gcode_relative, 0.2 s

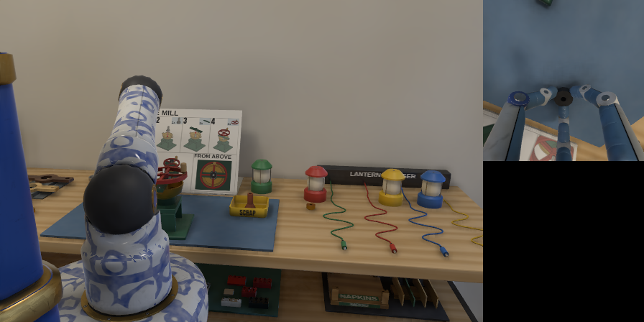R 521 420 29, -1 0 -100, -39 92 1, 22, tips 0 -19 146, 17 10 146, -16 10 146. Base. Camera -398 -445 503, 85 45 -28, 47 -88 0

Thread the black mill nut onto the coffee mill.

G91 G1 X-0.7 Y-0.3 Z15.0 A-0.1 B-0.1 C1.0 S7.5
M100 (thumb) 0.0 -2.0 2.1
M100 (index) 3.3 2.0 3.5
M100 (middle) -4.0 1.8 2.9
